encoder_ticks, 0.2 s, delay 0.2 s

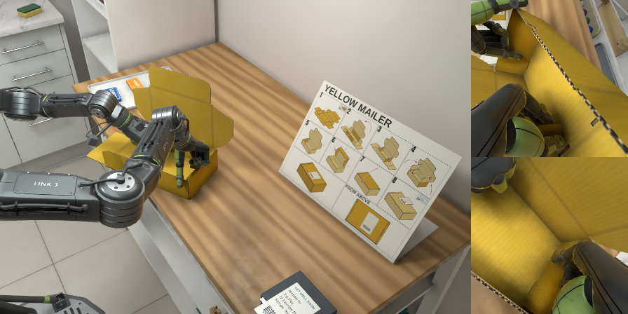R joints 76 29 -84 78 62 -69 17, 574 -140 915, -14 -29 -95, 83 49 -27, 69, tips 15 -11 123, 15 103 125, 6 44 74, -10 41 66, -21 40 60. L joints 44 22 -54 94 33 -66 -18, 545 55 880, 36 25 -90, -45 89 7, 2, tips 17 -33 125, 21 -49 125, 4 -52 124, -12 -47 121, -27 -49 109. Torso joints 461. Base. Camera 170 -977 1761, 42 64 -65, 83 -55 0
2909,2377,1095,2937,2758,1259,2244,69,15,-11,123,15,103,125,6,44,74,-10,41,66,-21,40,60,2551,2299,1432,3115,2422,1298,1840,2,17,-33,125,21,-49,125,4,-52,124,-12,-47,121,-27,-49,109,461,0,0,2048

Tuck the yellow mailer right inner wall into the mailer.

2945,2309,1040,2931,2686,1161,2282,71,15,-12,123,15,106,123,7,45,75,-11,41,66,-21,39,59,2541,2301,1422,3093,2424,1304,1831,0,17,-51,120,21,-43,122,5,-52,124,-12,-47,121,-27,-49,109,460,0,0,2048
